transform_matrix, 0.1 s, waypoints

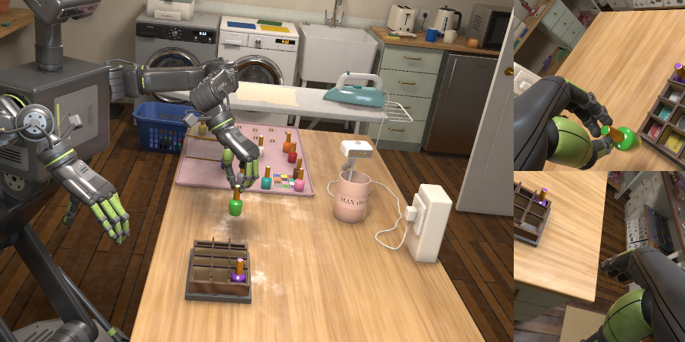R 387 -314 1057, 0 0 -100, 99 15 0, 96, tips 15 -12 123, 21 106 124, 4 106 125, -13 107 122, -28 104 102. L 530 47 1037, 5 0 -100, -100 8 -5, 6, tips 15 -36 124, 24 -59 126, 6 -55 124, -10 -41 60, -22 -41 54. Base. Camera 969 -1081 1626, -30 86 -41, 92 38 11
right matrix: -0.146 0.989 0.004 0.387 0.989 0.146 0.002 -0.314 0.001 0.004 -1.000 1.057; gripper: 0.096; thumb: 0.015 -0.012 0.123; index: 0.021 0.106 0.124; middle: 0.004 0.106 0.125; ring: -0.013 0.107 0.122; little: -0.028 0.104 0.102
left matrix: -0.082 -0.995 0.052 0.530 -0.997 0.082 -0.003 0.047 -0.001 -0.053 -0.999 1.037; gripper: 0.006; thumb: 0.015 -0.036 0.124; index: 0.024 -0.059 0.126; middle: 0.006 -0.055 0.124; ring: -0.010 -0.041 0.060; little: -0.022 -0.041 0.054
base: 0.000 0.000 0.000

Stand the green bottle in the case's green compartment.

right matrix: -0.141 0.990 0.003 0.387 0.990 0.141 -0.002 -0.314 -0.003 0.003 -1.000 1.057
left matrix: -0.220 -0.974 0.059 0.548 -0.975 0.220 -0.017 -0.028 0.003 -0.061 -0.998 1.036; gripper: 0.000; thumb: 0.017 -0.046 0.121; index: 0.022 -0.051 0.124; middle: 0.006 -0.053 0.123; ring: -0.010 -0.042 0.057; little: -0.022 -0.042 0.052
